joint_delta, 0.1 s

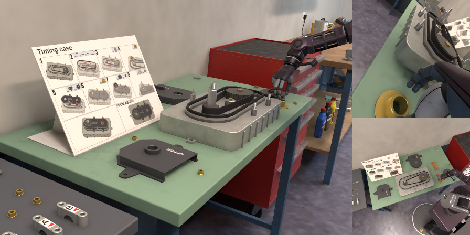R joints -21 53 -1 87 95 -54 -83, 299 -353 52, 0 0 -100, 51 86 1, 48, tips 13 9 104, 20 70 105, 6 70 105, -8 34 55, -18 33 50. Torso joints 883. Base. Camera 314 1218 455, 24 -91 -33, -96 -28 7

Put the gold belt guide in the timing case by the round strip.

R513490490481496499488501t500500500m500501500r500500500l500500500 B500500500
